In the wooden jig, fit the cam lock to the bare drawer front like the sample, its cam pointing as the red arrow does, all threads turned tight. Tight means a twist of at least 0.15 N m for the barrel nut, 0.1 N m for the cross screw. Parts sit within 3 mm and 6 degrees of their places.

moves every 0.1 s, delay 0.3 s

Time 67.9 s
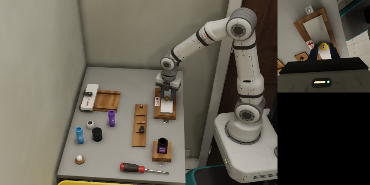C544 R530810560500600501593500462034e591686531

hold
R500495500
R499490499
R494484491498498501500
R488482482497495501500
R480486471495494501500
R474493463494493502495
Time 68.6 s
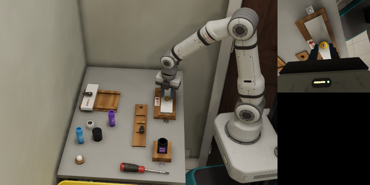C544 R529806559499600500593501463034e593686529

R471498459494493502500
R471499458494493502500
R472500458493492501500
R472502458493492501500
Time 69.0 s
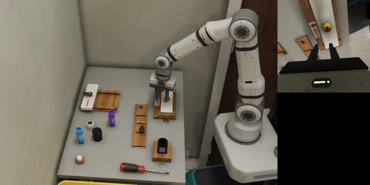C544 R519802545497600493596500472029e591686527

R471505459493493501500
R472509460493493501500
R476514464493493501500
R481518471494494501500
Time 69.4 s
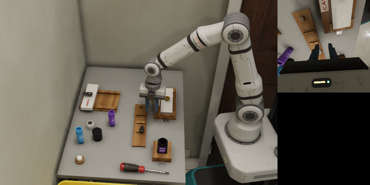C544 R507803528497599483599500483029e582689524

R488517482496496501500
R494513492498498501500
R498507497499499501500
R500502499
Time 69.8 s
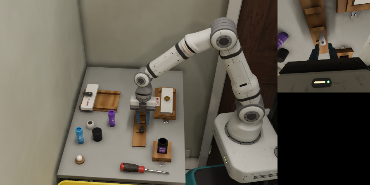C544 R498810515498597476600500491029e572693523

hold
hold
R500503500
R501506499499499500500
R501509499
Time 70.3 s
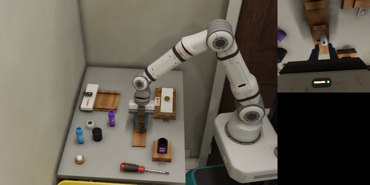C544 R498811515498597475600500492029e570694523

R501510499
R500509499
R500506500
R500503500
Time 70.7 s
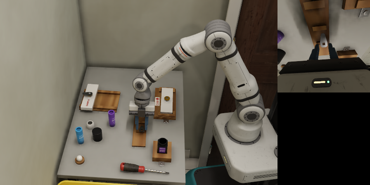C544 R498815514498597474600500493029e568695523

hold
hold
R500500500500500499471
hold
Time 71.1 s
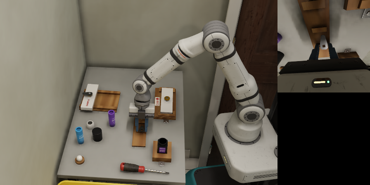C544 R498816514498597474600500493029e567695523

R500500500500500500500
hold
hold
hold
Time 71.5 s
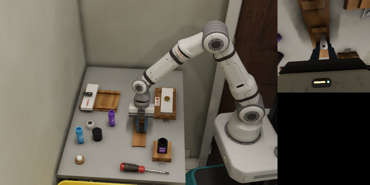C544 R498817514499597474600499493023e567695523

R500497500
R501492501500498500500
R505483506502489500500
R510475514504478500500
R518473525505469501500
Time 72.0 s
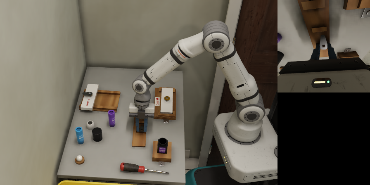C544 R498815514499597474600500494023e568695523

R525477534505464501500
R529483540506463502500
R530490543506462503500
R530495544505461504500
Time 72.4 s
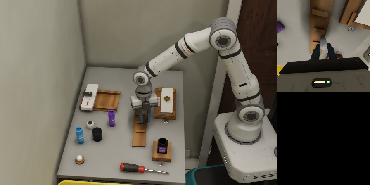C544 R505805524507598481594500534023e576691524

R529499544505461504500
R529501543504462505500
R528503542503462505500
R526507539503465505500
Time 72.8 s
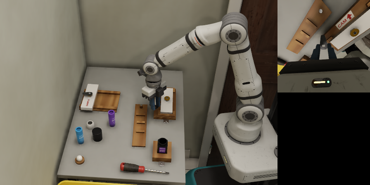C544 R518802542508599494562500579023e585687526

R521511532502469505500
R514513520501478504500
R507512511501486502500
R502507504501493501500
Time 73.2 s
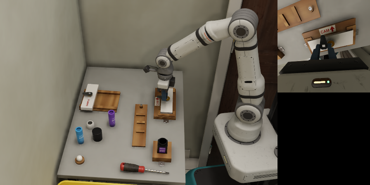C544 R528805557502600500516500599023e593686529

hold
hold
hold
R500500500
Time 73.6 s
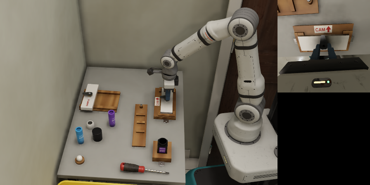C544 R530808560500600501502499600023e593686530

R501501500500501501500
R501502500
R500502500
R500502500
R500502500
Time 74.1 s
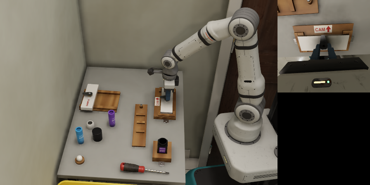C544 R531808560499600501503499600023e593686530

R500502500
hold
hold
hold
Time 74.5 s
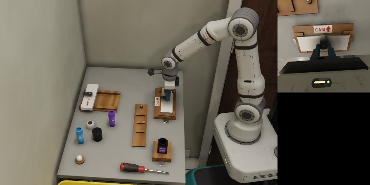C544 R530809560499600501503499600023e592686530

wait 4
R500499500500500500510
R500499500500500500507
hold
hold
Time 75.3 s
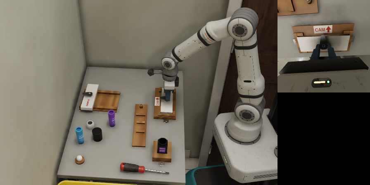C544 R530809560499600501503499600023e592686530

hold
hold
R500496500
R499492499500499500500
R490486498500496500500
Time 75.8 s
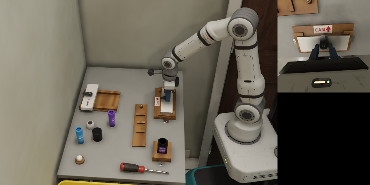C544 R530809560499600501503499600030e592686530

R480483496500493500500
R467488493500490500500
R458495491500488500484
R453503490500487500500
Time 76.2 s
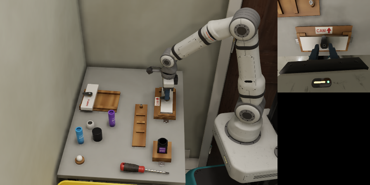C544 R526804560499600501498499600030e593686529

R455508491500487500500
R461513492500489500500
R467517493499490500500
R479516495499493501500
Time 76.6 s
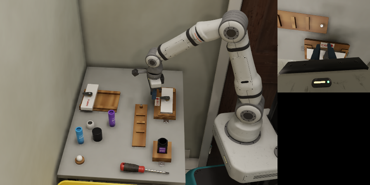C544 R508804556499600501480499598014e580690531

R491512498500496501500
R498506500500498501500
hold
hold
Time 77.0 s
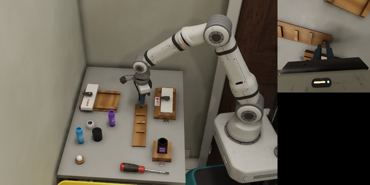C544 R498810554499600501470499595014e570695532

hold
R501502500
R501505501
R500507501
R500508501
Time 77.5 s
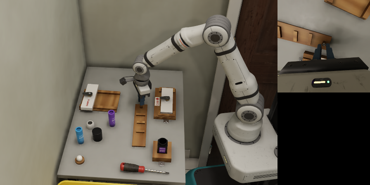C544 R498811554499600500469499595014e570695532

R500507500
R500505500
R500502500
R500501500
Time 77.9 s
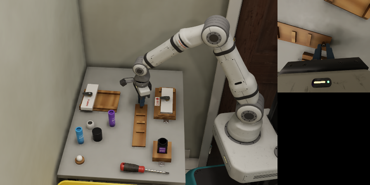C544 R498814554499600500469499595014e568696533

R500500500500500500486
hold
hold
hold
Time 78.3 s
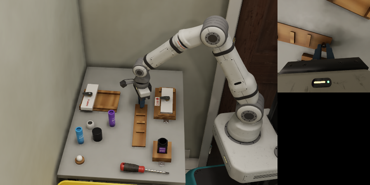C544 R498815554499600500469499595014e568696533

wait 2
R500494500
R501488500500498500500
R504483501500488500500
R508482502500477500500
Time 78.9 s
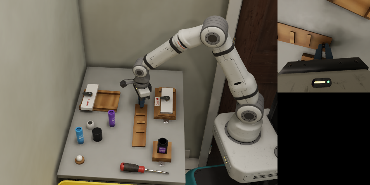C544 R498815554499600500469499595009e568696533

R515482503501467500500
R522483504501461500500
R526486505500459500500
R528490506500459499500
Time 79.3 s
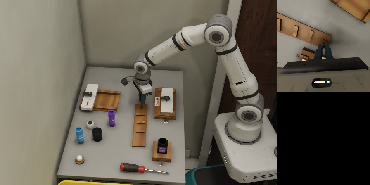C544 R501808555499600500448499586009e574693532

R529494506500458499500
R530496506500458500500
R530498506500458500500
R530500506501459500500
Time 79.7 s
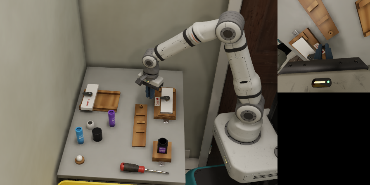C544 R512803557499600501409499542009e584688530

R527503505501462500500
R523504505500467500500
R515505503500475499500
R508505502500484500500
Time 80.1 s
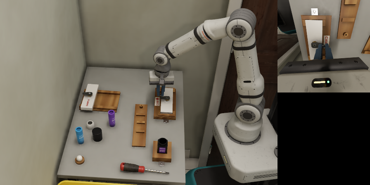C544 R524802559499600501401499483009e593686529

R503504501500493500500
R501502500500498500500
hold
hold
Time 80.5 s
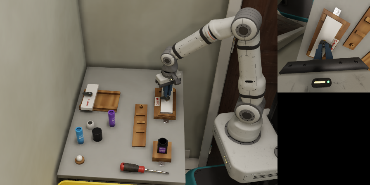C544 R530805560499600501412499453009e595685529

hold
R500501500
R500503500
R500505500
R500505500
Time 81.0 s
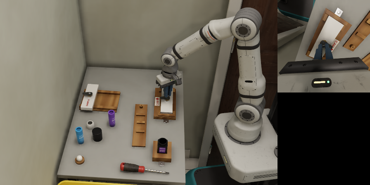C544 R530805560499600501412499453009e595685529

R500504500
R500503500
R500502500
hold
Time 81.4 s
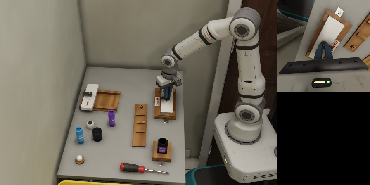C544 R530807560499600501412499453009e593686529

hold
R500500500500523500500
R500500500500546500500
R500500500500556500500
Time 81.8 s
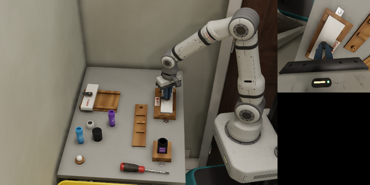C544 R530807560499600501412499453009e593686530

R500500500500557500500
R500500500500557500500
R500500500499557500500
R500500500499557500500
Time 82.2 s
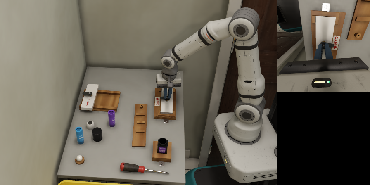C544 R530808560499600501401499513009e593686530

R500500500500557500500
R499500500500557500500
R499500500500557500500
R500500500500557500500
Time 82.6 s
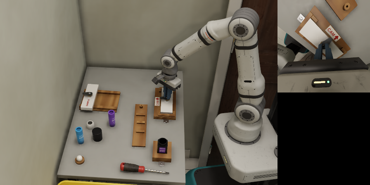C544 R530808560499600501443499582009e593686530

R500500500500557501500
R500500500499557501500
R500500500499557500500
R500500500499557500500
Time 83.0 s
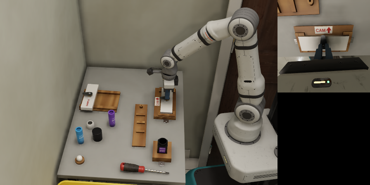C544 R530808560499600501521499598009e593686530

R500500500500557500500
R500500500500557500500
R500500500499557500500
R500500500499557501500
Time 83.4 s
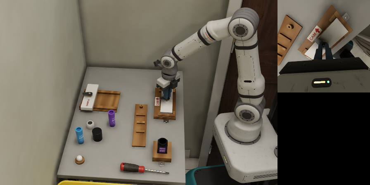C544 R530808560499600501586501550009e593686530

R501500500500557500500
R501500500500557500500
R500500500500557500500
R500500500500557500500
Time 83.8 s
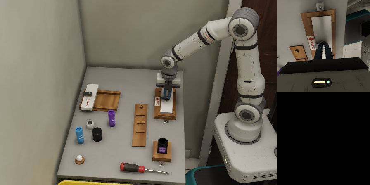C544 R530808560499600500596502471009e593686530

R500500500500557500500
R500500500500557501500
R500500500499553501500
R500500500499534500500
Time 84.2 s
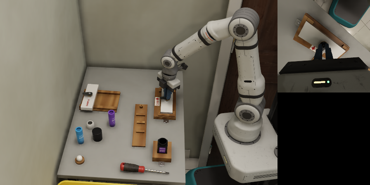C544 R530808560499600501543501410009e593686530

R500500500500514500500
hold
R500500500500500500500
R500500500500500500510
